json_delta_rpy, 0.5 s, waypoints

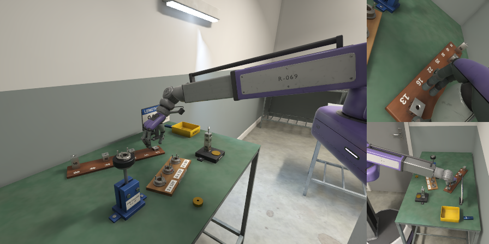R 695 -179 44, 0 0 -100, 56 83 0, 44, tips 15 18 122, 24 77 123, 6 77 123, -9 31 79, -18 32 70. Base. Camera 392 490 400, 23 -91 -33, -97 -25 1

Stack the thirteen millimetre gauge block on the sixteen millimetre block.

{"arm": {"position": {"x": -1.7, "y": -0.9, "z": -7.9}, "grip": 0.36, "thumb": {"thumb_x": 0.0, "thumb_y": 6.6, "thumb_z": 0.0}, "index": {"index_x": 0.0, "index_y": -6.6, "index_z": 0.0}, "middle": {"middle_x": 0.6, "middle_y": -7.7, "middle_z": 0.0}, "ring": {"ring_x": 0.0, "ring_y": -0.2, "ring_z": -0.4}, "little": {"little_x": 0.3, "little_y": 0.2, "little_z": 0.3}}}
